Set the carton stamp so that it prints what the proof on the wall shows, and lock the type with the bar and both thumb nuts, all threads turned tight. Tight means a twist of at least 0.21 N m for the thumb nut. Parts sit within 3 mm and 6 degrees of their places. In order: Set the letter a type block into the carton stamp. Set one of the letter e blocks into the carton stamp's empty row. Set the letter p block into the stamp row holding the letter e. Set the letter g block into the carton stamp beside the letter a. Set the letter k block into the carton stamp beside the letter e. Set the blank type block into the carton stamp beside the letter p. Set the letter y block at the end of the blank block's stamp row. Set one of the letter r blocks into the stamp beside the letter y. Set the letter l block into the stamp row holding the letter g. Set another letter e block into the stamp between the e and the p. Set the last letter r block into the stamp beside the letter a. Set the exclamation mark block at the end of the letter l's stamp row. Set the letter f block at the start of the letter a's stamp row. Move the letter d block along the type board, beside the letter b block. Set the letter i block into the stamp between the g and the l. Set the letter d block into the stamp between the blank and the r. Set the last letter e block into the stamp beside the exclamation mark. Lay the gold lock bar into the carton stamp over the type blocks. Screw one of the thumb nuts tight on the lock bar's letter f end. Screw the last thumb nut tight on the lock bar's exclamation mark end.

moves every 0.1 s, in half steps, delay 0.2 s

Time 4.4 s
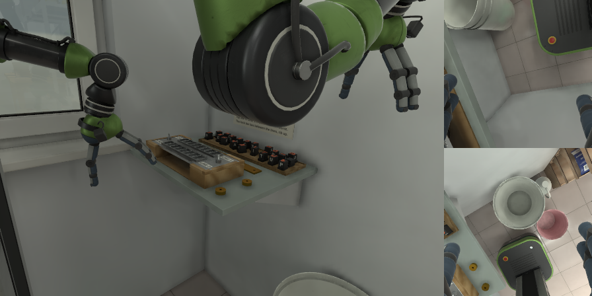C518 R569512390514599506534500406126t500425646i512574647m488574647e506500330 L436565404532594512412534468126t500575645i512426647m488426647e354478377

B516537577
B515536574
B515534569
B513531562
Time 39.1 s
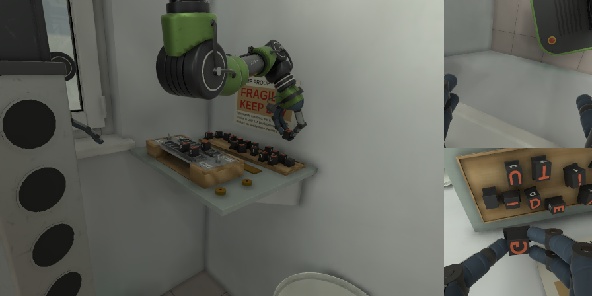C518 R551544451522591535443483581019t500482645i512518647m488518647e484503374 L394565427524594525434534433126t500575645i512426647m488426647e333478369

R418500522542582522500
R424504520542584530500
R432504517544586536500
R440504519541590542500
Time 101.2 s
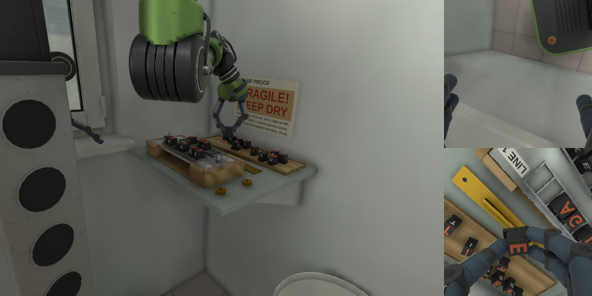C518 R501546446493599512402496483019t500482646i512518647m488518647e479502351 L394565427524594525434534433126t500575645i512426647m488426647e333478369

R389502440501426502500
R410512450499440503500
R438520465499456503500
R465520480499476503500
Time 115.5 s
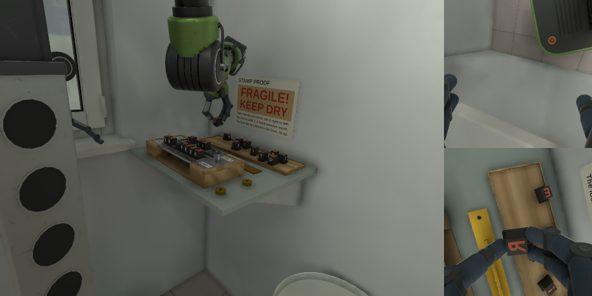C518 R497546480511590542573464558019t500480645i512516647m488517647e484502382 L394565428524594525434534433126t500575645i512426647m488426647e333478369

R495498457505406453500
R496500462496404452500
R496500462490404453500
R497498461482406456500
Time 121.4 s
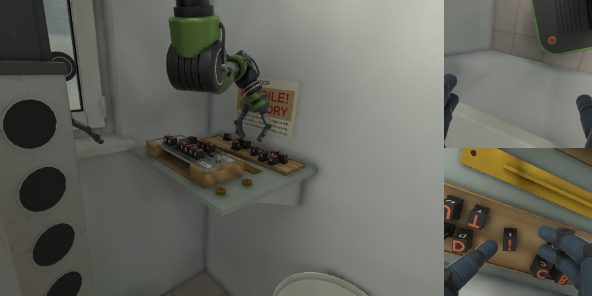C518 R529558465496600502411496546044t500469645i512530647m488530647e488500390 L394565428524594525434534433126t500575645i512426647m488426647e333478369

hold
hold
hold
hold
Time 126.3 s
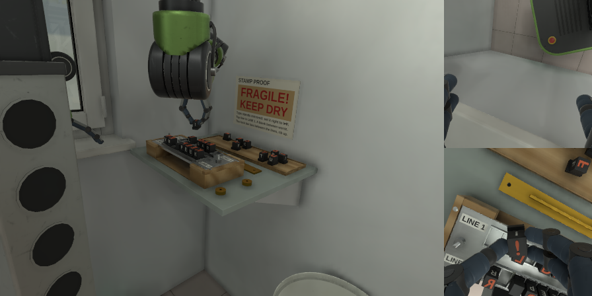C518 R476546466507600504591495458017t500482645i512516647m488516646e481503372 L394565427524594525434534433126t500575645i512426647m488426647e333478369

R467518498495550503500
R483518497500528500500
R493510497500514500500
hold
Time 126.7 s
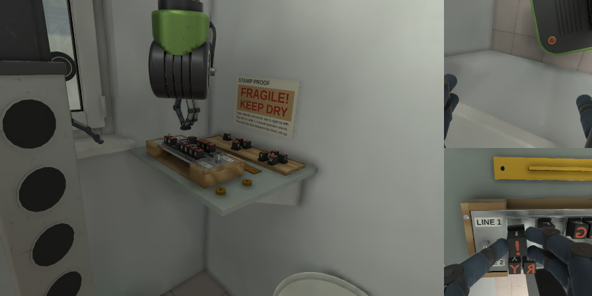C518 R469548466504600496568494427017t500482645i512516647m488516646e481503370 L394565427524594525434534433126t500575645i512426647m488426647e333478369

hold
hold
hold
hold
hold
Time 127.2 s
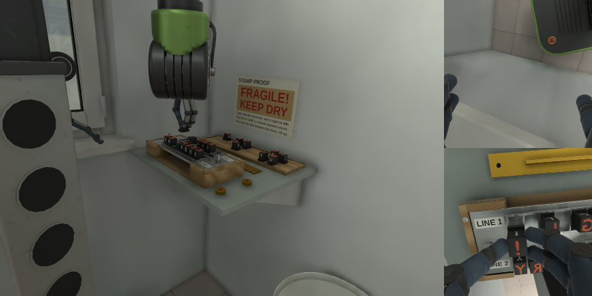C518 R468549466504600496566494425017t500482645i512516647m488516646e481503370 L394565427524594525434534433126t500575645i512426647m488426647e333478369

R502498499
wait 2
R502522499500498500500
R502542499499496498500
R503552498
R502544499
R502528499
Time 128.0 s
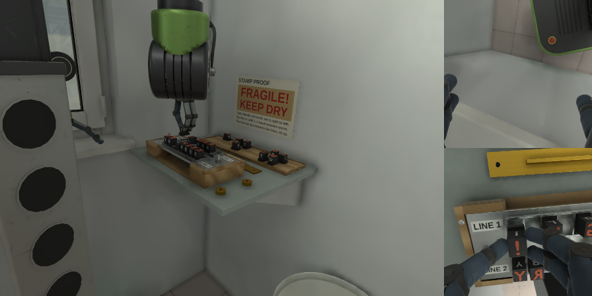C518 R468554466504600495567493426017t500482645i512516647m488516646e481503370 L394565427524594525434534433126t500575645i512426647m488426647e333478369

hold
hold
hold
Rt500503499m500497500
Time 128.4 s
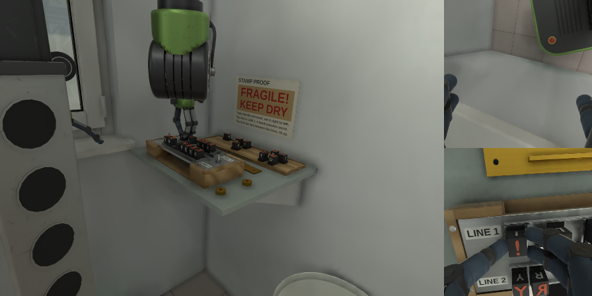C518 R468558466504600495567494426017t500482645i512516647m488516646e481503369 L394565427524594525434534433126t500575645i512426647m488426647e333478369

Rt500501500i500499500m500499500
Rt500499500i500501500m500501500
R501494497t500498500i500502500m500502500
R501474497t500497500i500504500m500504500
R504454499t500496500i500505500m500505500
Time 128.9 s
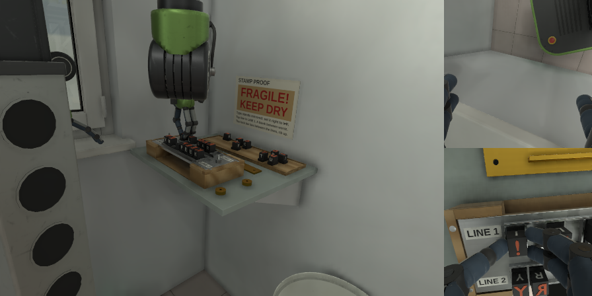C518 R469558466504600495567494426019t500481646i512517647m488517647e481503369 L394565427524594525434534433126t500575645i512426647m488426647e333478369

R530448509500498500500t500494500i500507500m500507500
R561456519500494500500
R594484528501492502500
R615510533501490502500
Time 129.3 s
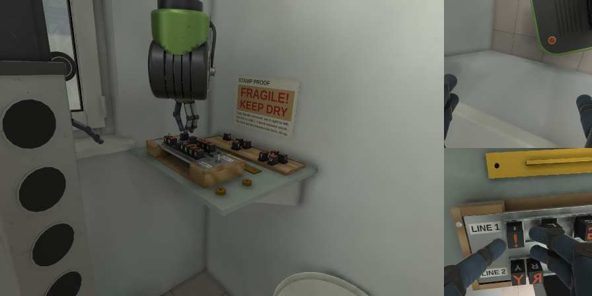C518 R470552466504600495567494426027t500477646i512521647m488521647e481503370 L394565427524594525434534433126t500575645i512426647m488426647e333478369

R626528536501490502500
R628530536501490502500
R628532536503490501500
R623530535503490501500
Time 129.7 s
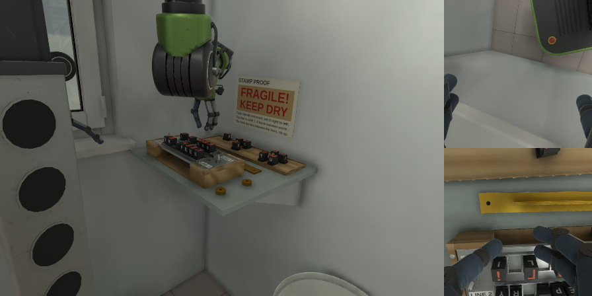C518 R491552473503600496572495430034t500474646i512525647m488525647e484503380 L394565427524594525434534433126t500575645i512426647m488426647e333478369

R604526529502492499500
R578518522502494499500
R547510512
hold
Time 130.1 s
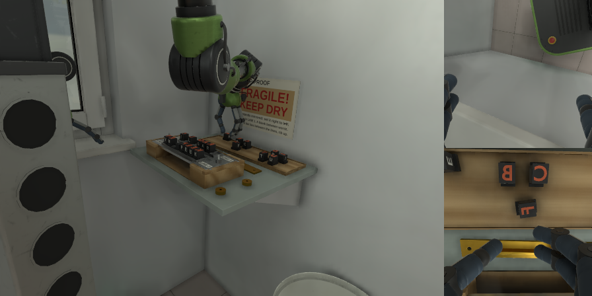C518 R511557479503600497575496434034t500474646i512525647m488525647e490500390 L394565428524594525434534433126t500575645i512426647m488426647e333478369

R504500499500498500500
hold
hold
R499518498
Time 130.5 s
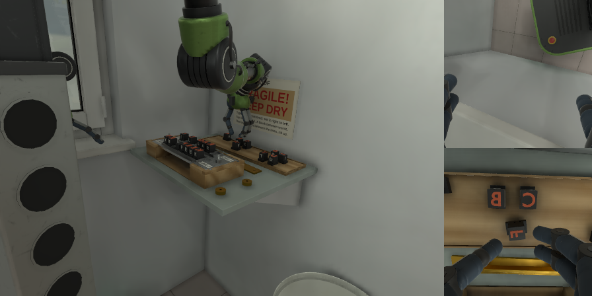C518 R515558480503600498576496435034t500474646i512525647m488525647e491500391 L394565427524594525434534433126t500575645i512426647m488426647e333478369

R499536498500498500500
R499548498
R499544498
R499530498500498500500
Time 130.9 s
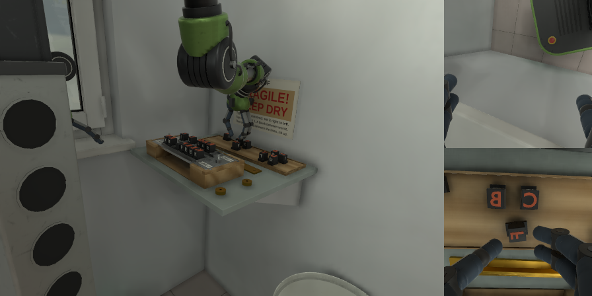C518 R515562480503600497577496436034t500474646i512525647m488525647e491500392 L394565427524594525434534433126t500575645i512426647m488426647e333478369

hold
hold
hold
hold
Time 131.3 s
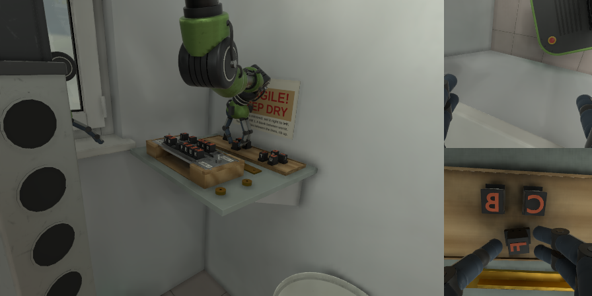C518 R515567480503600497577496437034t500474646i512525647m488525647e492499393 L394565428524594525434534433126t500575645i512426647m488426647e333478369

R501502497t500505500i500494500m500495500
hold
Rt500505500i500494500m500495500
Rt500505500i500494500m500495500
Rt500505500i500494500m500495500
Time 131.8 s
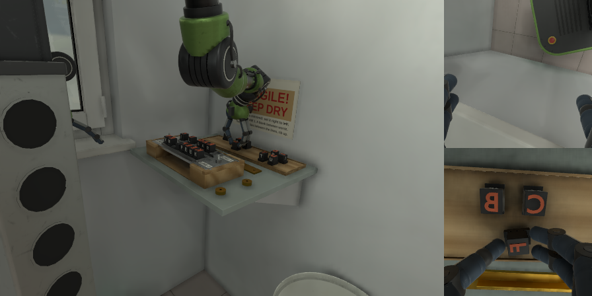C518 R515568480503600497577496437025t500478646i512520647m488521647e492499392 L394565428524594525434534433126t500575645i512426647m488426647e333478369

Rt500505500i500494500m500495500
R499498498t500502499i500498499m500499499
R499492498t500505498i500496498m500497499
R499472498
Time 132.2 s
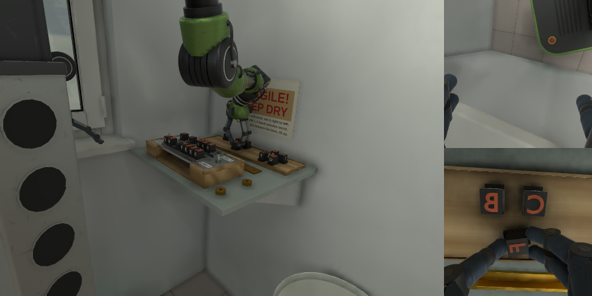C518 R515568480503600497577496437020t500481646i512517648m488518647e492499392 L394565427524594525434534433126t500575645i512426647m488426647e333478369

R499446498502498499500t500506498i500495498m500496499
R498414494505492497500
R497394488511482495500
R493406478518456490500
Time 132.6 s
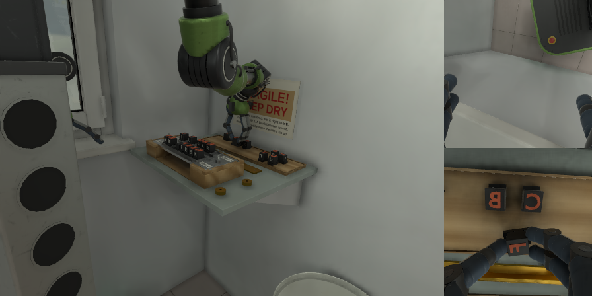C518 R515560480503600499578496438019t500481645i512517647m488518647e491500391 L394565428524594525434534433126t500575645i512426647m488426647e333478369

R488436467521430488500
R486468461522414483500
R485488460521408478500
R485496460520408472500
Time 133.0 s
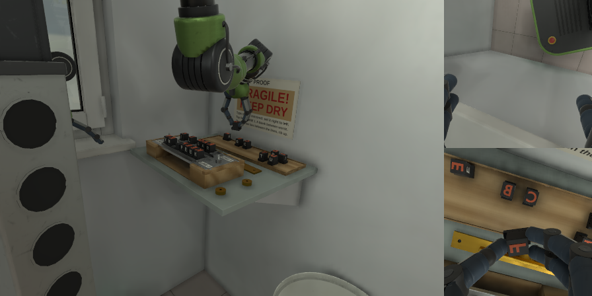C518 R513547476508599513595496468019t500481645i512517647m488518647e489501385 L394565427524594525434534433126t500575645i512426647m488426647e333478369

R485500460517408469500
R483500461517410464500
R483500461515412461500
R483500461514412457500
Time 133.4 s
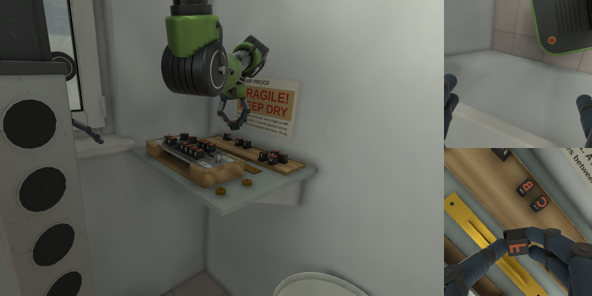C518 R511546469514594531595479521019t500481645i512517647m488518647e485503378 L394565427524594525434534433126t500575645i512426647m488426647e333478369

R485500460512414453500
R485500464507410454500
R488500467502408453500
R490500471495404453500
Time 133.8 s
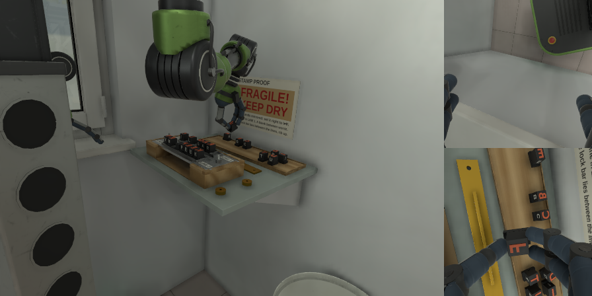C518 R508546463518586547563453562019t500481645i512517647m488518647e480503368 L394565427524594525434534433126t500575645i512426647m488426647e333478369

R490500471489402455500
R491498472482402456500
R490498471476404458500
R488498472471404461500
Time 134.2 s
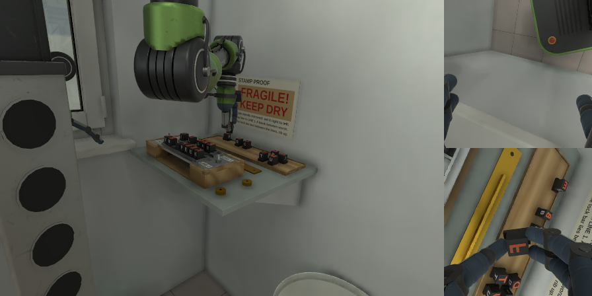C518 R506546458512585552504447585019t500481645i512517647m488518647e479503362 L394565427524594525434534433126t500575645i512426647m488426647e333478369

R487498470468406464500
R487498470467410469500
R488498467466416472500
R488498467467418476500
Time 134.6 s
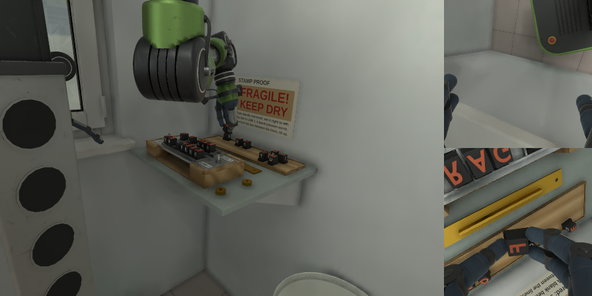C518 R504546453505591541446468578019t500481645i512517647m488518647e479503359 L394565427524594525434534433126t500575645i512426647m488426647e333478369

R488498467469416480500
R488498467470416484500
R488498467469414487500
R486500466472414490500
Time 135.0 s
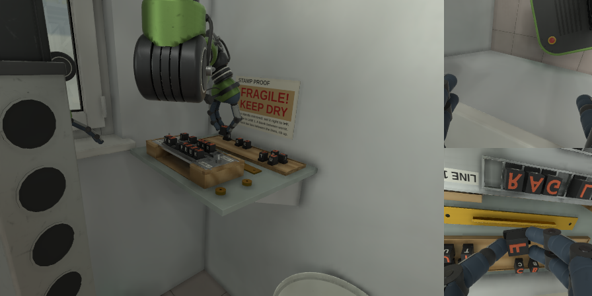C518 R502546447500597524411489545019t500481645i512517647m488518647e480502356 L394565427524594525434534433126t500575645i512426647m488426647e333478369

R488500467472414495500
R488500467474414498500
R488498467477412501500
R486500466486408500500
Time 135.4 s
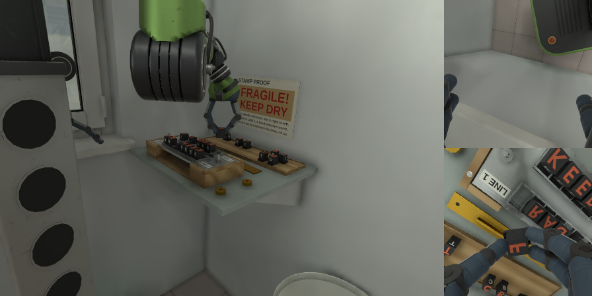C518 R499546441497600506400497496019t500481645i512517647m488518647e480502351 L394565427524594525434534433126t500575645i512426647m488426647e333478369

R488502467493410500500
R490512471498424501500
R493518478500444500500
R497516488501468502500
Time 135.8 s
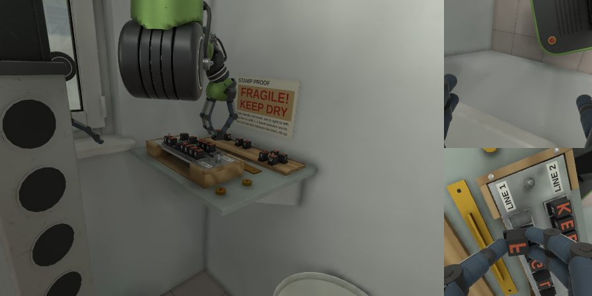C518 R497546435496600497416495446019t500481645i512517647m488518647e479499342 L394565427524594525434534433126t500575645i512426647m488426647e333478369

R499510496
hold
hold
R500500500
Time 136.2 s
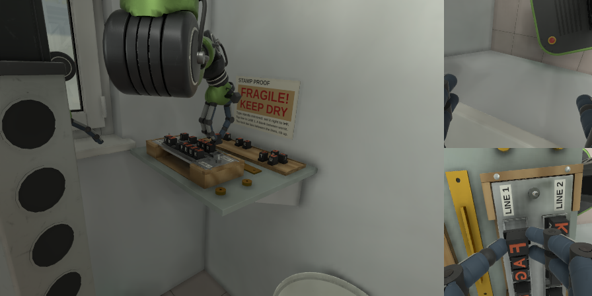C518 R497549434496600497425495434019t500481645i512517647m488518647e478498338 L394565427524594525434534433126t500575645i512426647m488426647e333478369

R500504500
R499522498500502500500
R500542500499504498500
R500548500
R500542500502504499500
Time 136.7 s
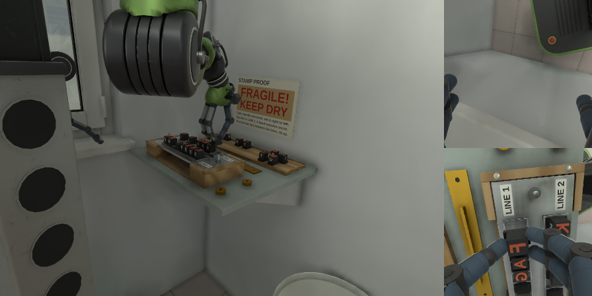C518 R497551433496600497424494435019t500481645i512517647m488518647e478498338 L394565427524594525434534433126t500575645i512426647m488426647e333478369

R500526500
hold
R502504499
hold
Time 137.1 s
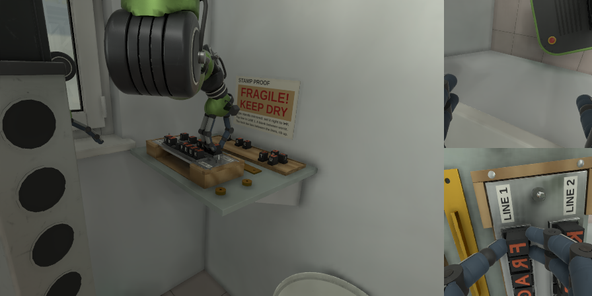C518 R497557434496600497423495437019t500481645i512517647m488518647e478498338 L394565427524594525434534433126t500575645i512426647m488426647e333478369

Rt500505499m500495499
R500500500t500504499i500496499m500496499
Rt500501500i500499500m500499500
R500502500t500499500i500501500m500501500
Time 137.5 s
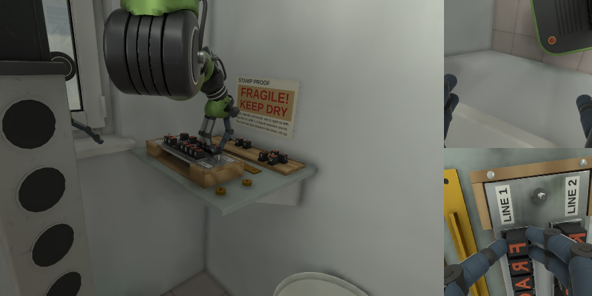C518 R497558433496600497423495437019t500481646i512517647m488518647e478498338 L394565427524594525434534433126t500575645i512426647m488426647e333478369

R500500500t500498500i500502500m500503500
R500494500t500498500i500503500m500503500
R500476500i500502500
R504458502499502498500i500502500
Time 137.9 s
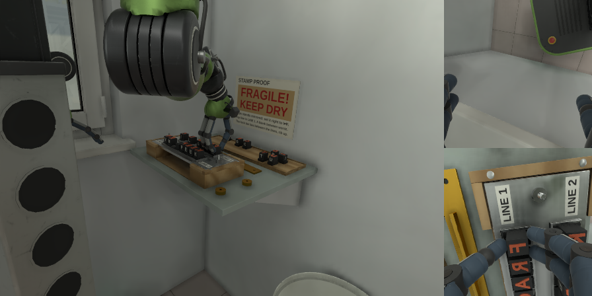C518 R497558433496600497423495437023t500479646i512519647m488520647e478498338 L394565427524594525434534433126t500575645i512426647m488426647e333478369

R525448512499518496500
R548452525502536492500
R577478539501556487500
R597504550499570481500i500500499m500499499
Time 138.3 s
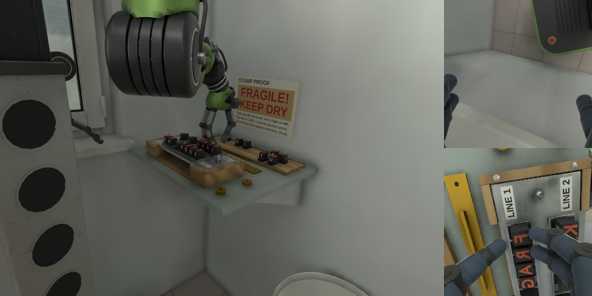C518 R500550435498600498417497444025t500479646i512521647m488521647e478499341 L394565427524594525434534433126t500575645i512426647m488426647e333478369

R609524557497578481500
R611528560495580479500
R613530559493582478500
R613530559491582480500
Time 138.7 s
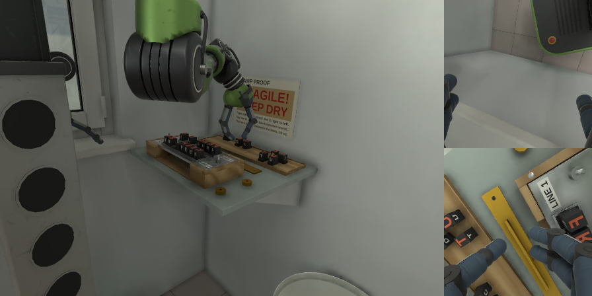C518 R518552444507600496401506484025t500478646i512521646m488520646e479503360 L394565427524594525434534433126t500575645i512426647m488426647e333478369

R610530558488580482500
R606528556486576483500
R590522548488564486500
R570516535490550490500
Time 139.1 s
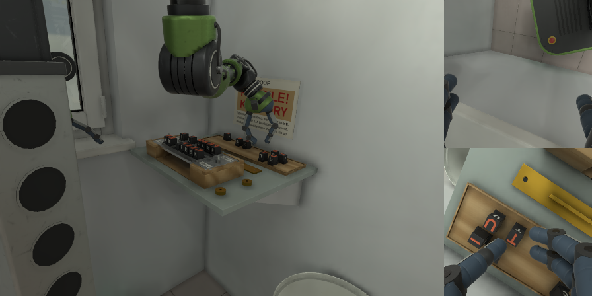C518 R537558455513598484407518531025t500478646i512521646m488520646e487501387 L394565427524594525434534433126t500575645i512426647m488426647e333478369

R541508518494530495500
hold
hold
hold
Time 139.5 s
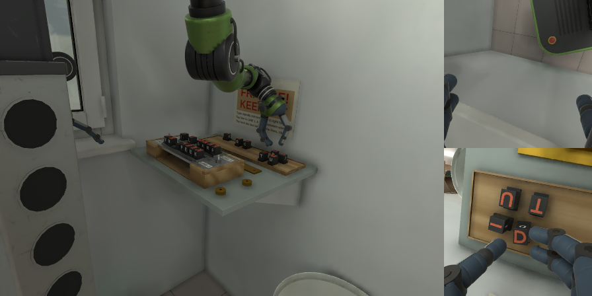C518 R546560459513596476417524551025t500478646i512521646m488520646e494496402 L394565428524594525434534433126t500575645i512426647m488426647e333478369

hold
hold
hold
R500518500
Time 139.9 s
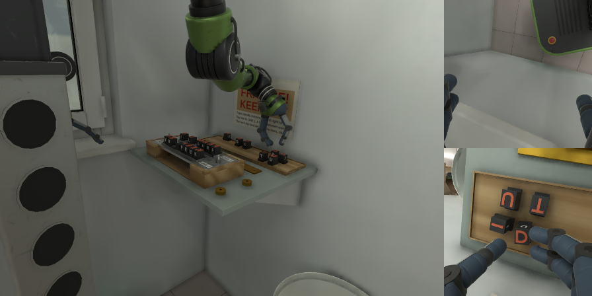C518 R546560459513596476417524551025t500478646i512521646m488520646e494496402 L394565427524594525434534433126t500575645i512426647m488426647e333478369

R499536498500502500500
R499546498500504500500
R499544498502506499500
R501530497
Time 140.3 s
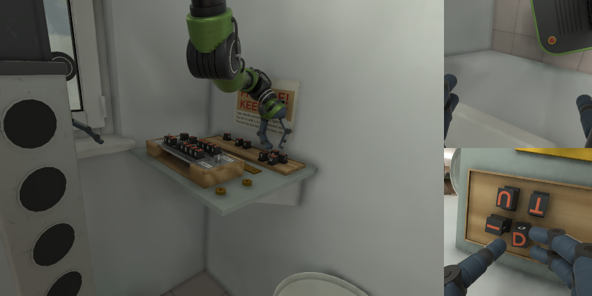C518 R546565459512596476418524552025t500478646i512521646m488520646e494495404 L394565428524594525434534433126t500575645i512426647m488426647e333478369

R501516497
hold
hold
R499498498
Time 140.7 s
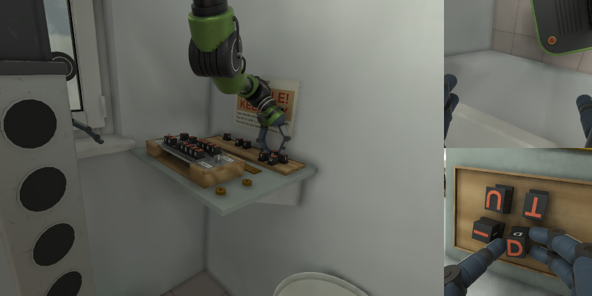C518 R546569459512596476419524553025t500478646i512521646m488520646e495495405 L394565428524594525434534433126t500575645i512426647m488426647e333478369

hold
hold
R499498498
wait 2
R499500498t500506499i500496500m500496500
hold
R499502498i500496500
R499500498t500501500i500500501m500501500
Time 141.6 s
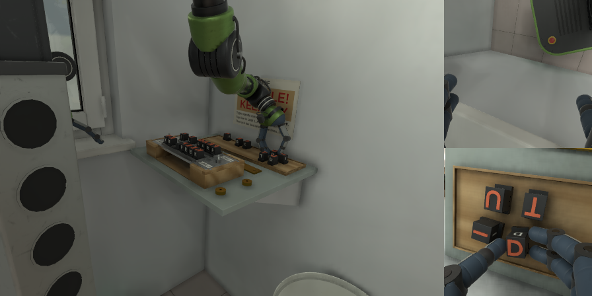C518 R546569459512596476419524553019t500482645i512519646m488518646e495495405 L394565428524594525434534433126t500575645i512426647m488426647e333478369

R499498498t500503499i500498499m500498499
R499492498t500504499i500497499m500497499
R499474498t500505498m500496499
R497448499t500504499i500496499
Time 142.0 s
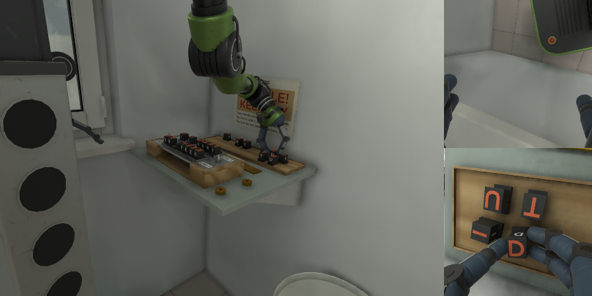C518 R546568459512596476419524553019t500482645i512519647m488518646e495495405 L394565428524594525434534433126t500575645i512426647m488426647e333478369

R487418506500498500500
R472404516500494500500
R443426537500490500500
R416462557498484501500
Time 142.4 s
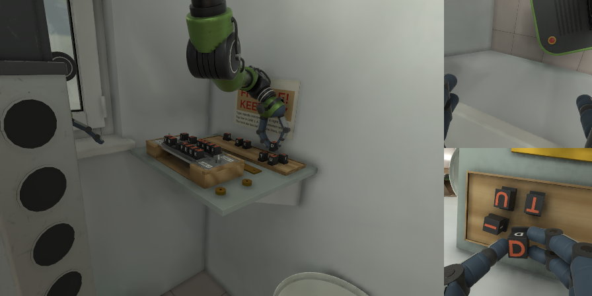C518 R544557461513596477418524552018t500483645i512518647m488518646e493496403 L394565428524594525434534433126t500575645i512426647m488426647e333478369

R397494572498482501500
R390508577499480503500
R390516577501480502500
R391516574501480502500
